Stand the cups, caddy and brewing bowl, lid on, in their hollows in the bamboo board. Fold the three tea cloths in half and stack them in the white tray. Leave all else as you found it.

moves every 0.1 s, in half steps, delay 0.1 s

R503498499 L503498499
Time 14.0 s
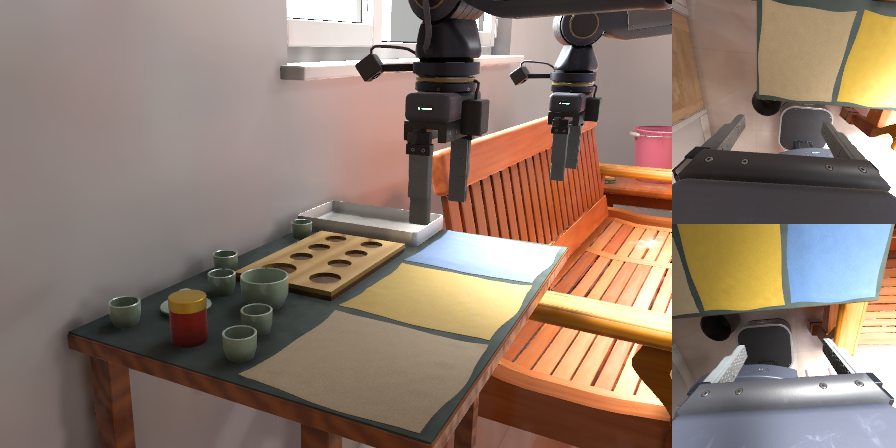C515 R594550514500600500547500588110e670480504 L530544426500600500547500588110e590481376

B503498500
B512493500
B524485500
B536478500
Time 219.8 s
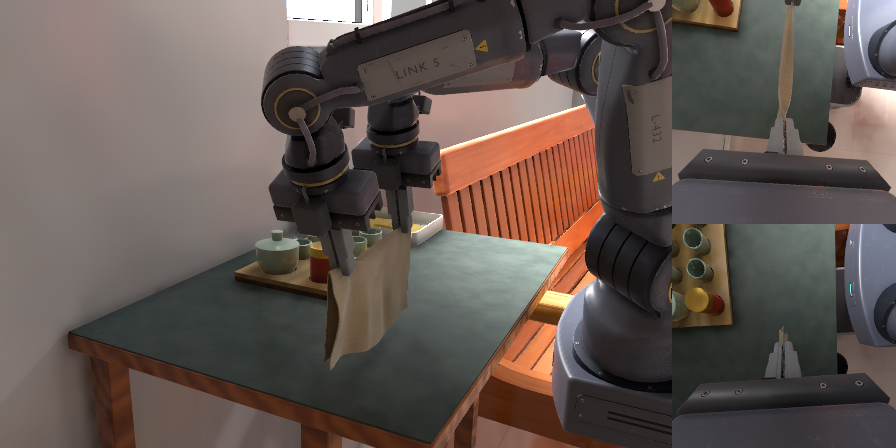C515 R524563474514595528590500455002e589502488 L503563431520591537590499456002e566485403

hold
hold
Re493500510
Re489498521
Re486498527
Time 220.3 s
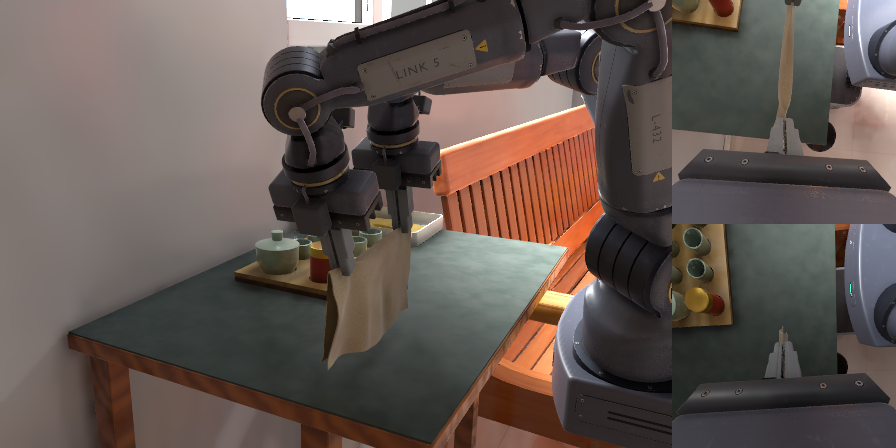C515 R524563474514595528590500455002e588502490 L503563431520591537590499456002e566485403

Re485500526
R504500502e486500524 L504498502
R505498507 L505498507
R508498515500498500500 L511498514
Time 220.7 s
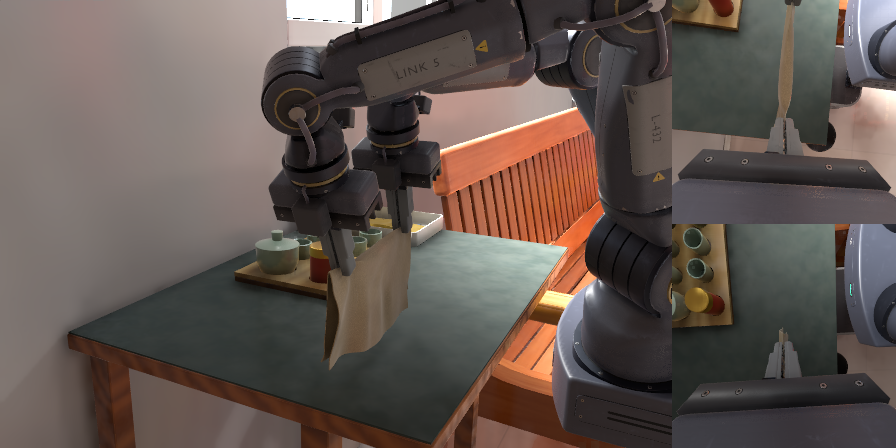C515 R524563474514595528590500455002e586501495 L503563431520591537590499456002e566485403

R514498530500496500500 L518496527500498500500
R520498544500496500500 L527496540501496498500
R527496561500494500500 L535496558499494497500
R531496572500492500500 L543496571499492497500
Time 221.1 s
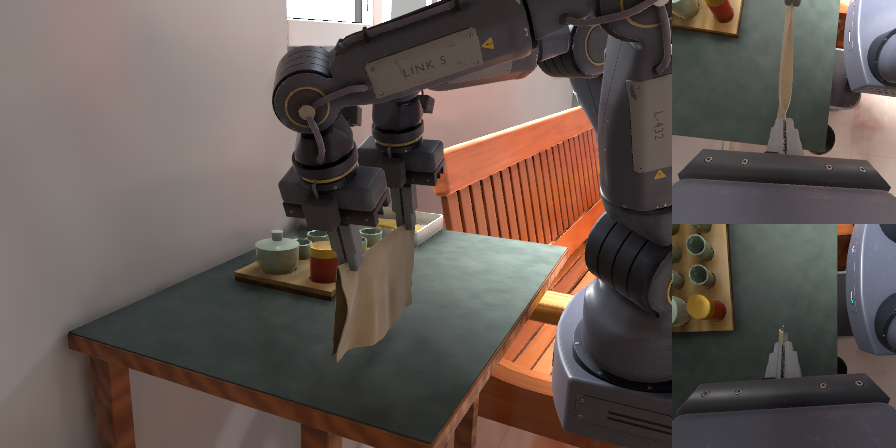C515 R527563481513595528591500458002e590495500 L507562437520590538590498457002e570483405

R537496586500492500500 L550496583499490497500
R540494594500490500500 L556494589499490497500
R542494598500490500500 L558494592499490497500
R541494600503490499500 L558496594501490498500
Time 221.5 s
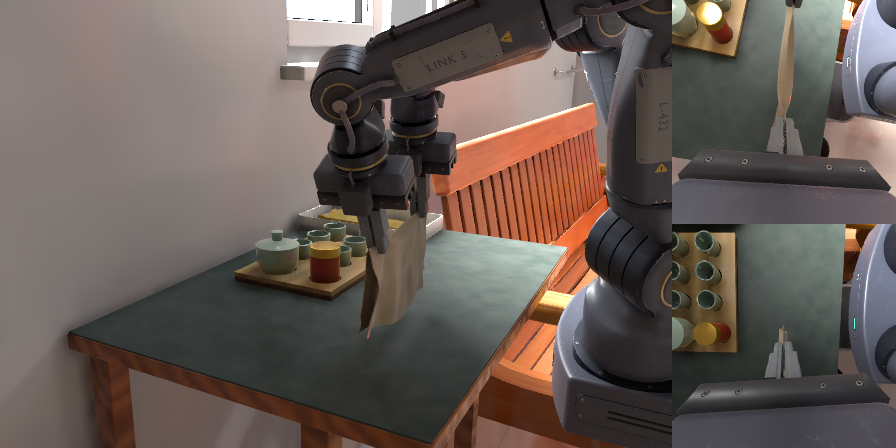C515 R535562499512595529593500464002e600485512 L517562455519591538593496464002e576480407

R542496598503490499500 L558496594502490496500
R542496598503490499500 L558494594500490496500
R541496600502490501500 L558494594499488497500
R541496600500490500500 L558496594499488497500
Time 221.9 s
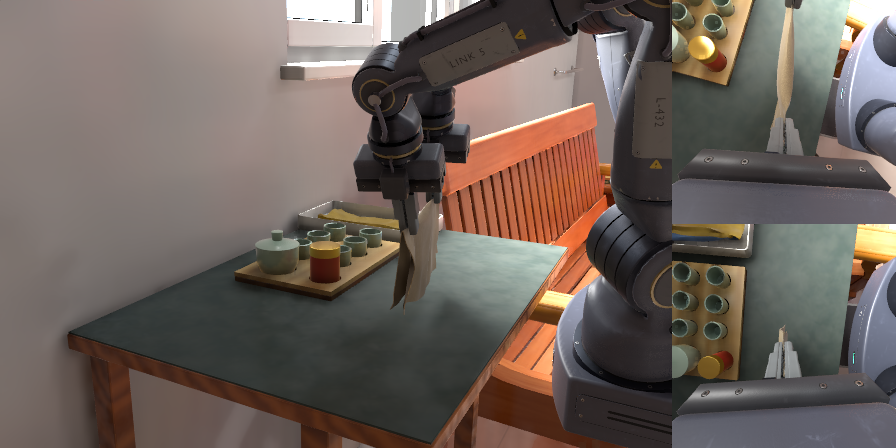C515 R543561520510595531596500471002e610480524 L529561475518590539595493471002e577480408

R542494598500490500500 L558496594502490496500
R541494600503490499500 L558494594502490496500
R541496600503490499500 L558494594500490496500
R542496598503490499500 L558496594500488496500e441514519
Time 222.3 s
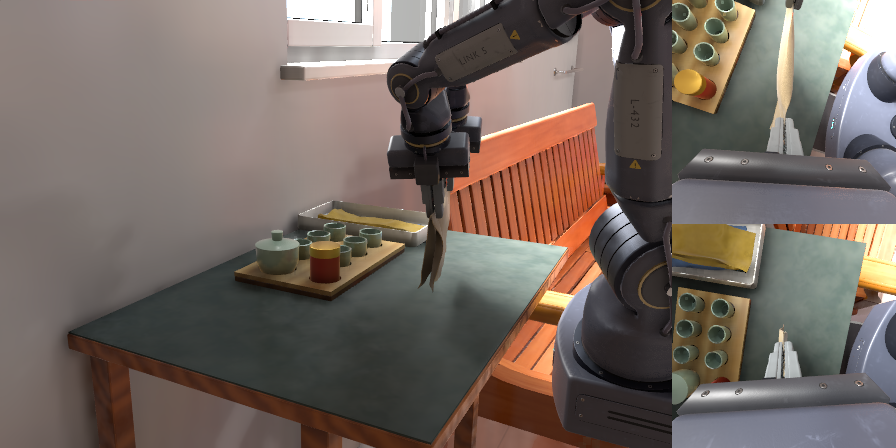C515 R551561541507595532598500478002e621477534 L541561494517590540597491478002e570481410

R541496597502490501500 L558496594502488496500e436514528
R538496598502488501500 L558496594502488496500e440512543
R531496594500486500500 L554494592500486496500
R525496593503482499500 L550496595501480494500
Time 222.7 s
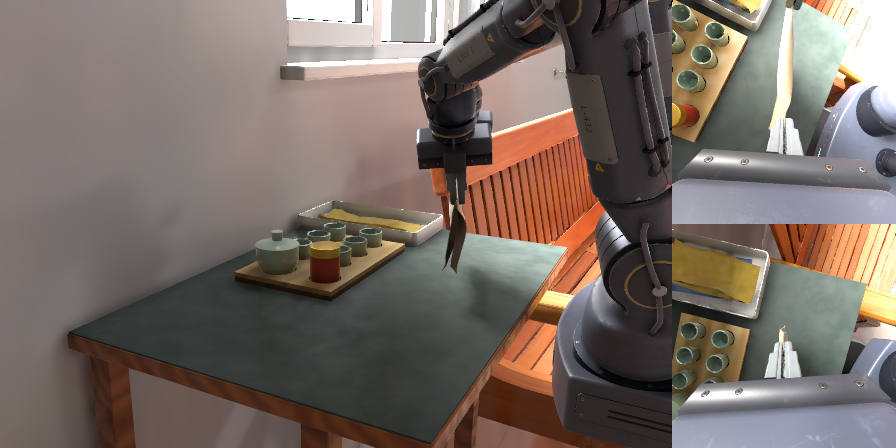C515 R559560561505594533599500486002e630477542 L553560514517589542598488486002e557483419

R512496587503478499500 L544496590502476492500
R500496576504476500500 L537498582503474490500
R487496565504474500500 L528498573501472489500
R481496551502474501500 L521498560501472489500
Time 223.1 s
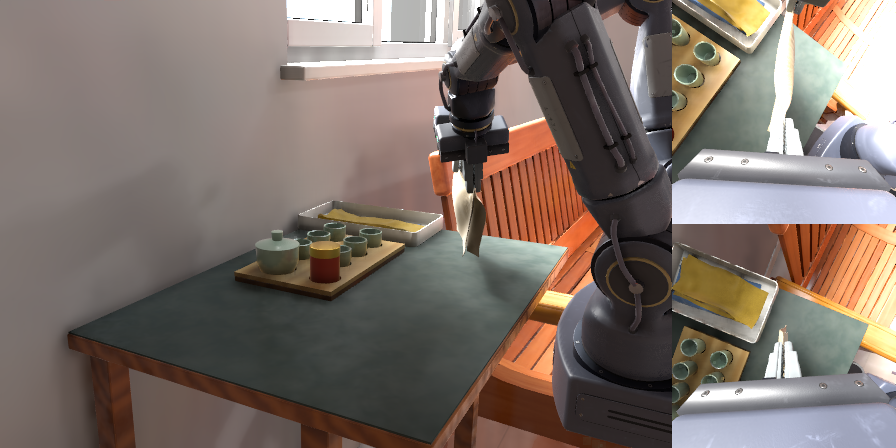C515 R561560579500594535600499502002e633477545 L561560533515588545598482502002e552484433

R476498544502474501500 L518498556503472490500
R475498541504474502500 L516498553505474491500
R476498539504474502500 L516498553505474491500
R477496542504474502500 L516498553505474491500
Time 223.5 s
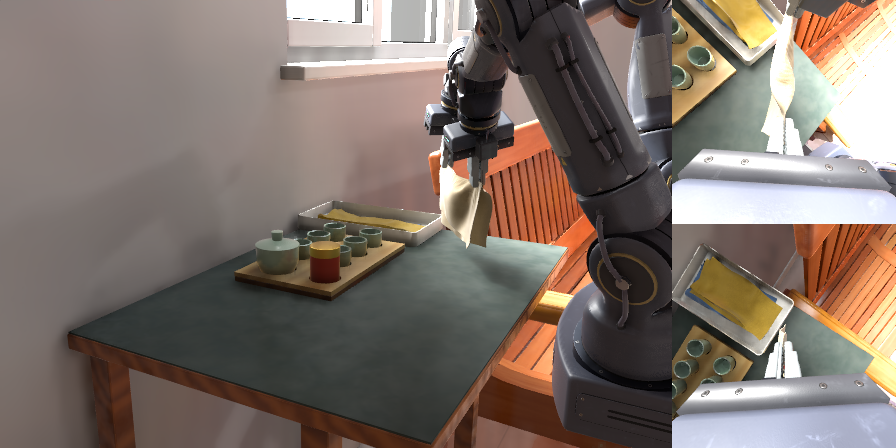C515 R555560589493593535598500521002e630478547 L565560545512586549595475521002e553484443

R477498542502474501500 L518498554505472491500
R475498541502474501500 L514496552506474492500
R475496541504474502500 L516496553506474492500
R476498539504474502500 L514498552506474492500
